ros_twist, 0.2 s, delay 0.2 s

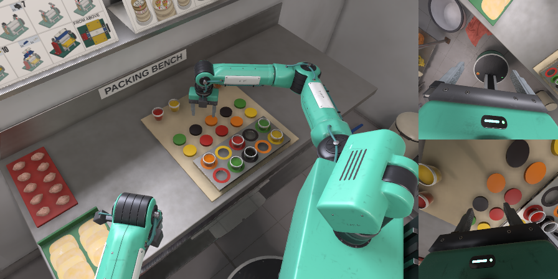R 562 -477 106, -1 1 -100, -96 -27 1, 70. L 482 134 261, 0 0 -100, 0 -100 0, 110. Base. Camera 261 348 1083, 19 -57 -80, -94 -35 3

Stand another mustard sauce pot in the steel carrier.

right_twist: {linear: {x: 0.221, y: -0.075, z: -0.012}, angular: {x: 0.00, y: 0.00, z: 0.00}}
right_gripper: {position: 0.070}
left_twist: {linear: {x: 0.000, y: 0.000, z: 0.000}, angular: {x: 0.00, y: 0.00, z: 0.00}}
left_gripper: {position: 0.110}
cmd_vel: {linear: {x: 0.000, y: 0.000}, angular: {z: 0.00}}
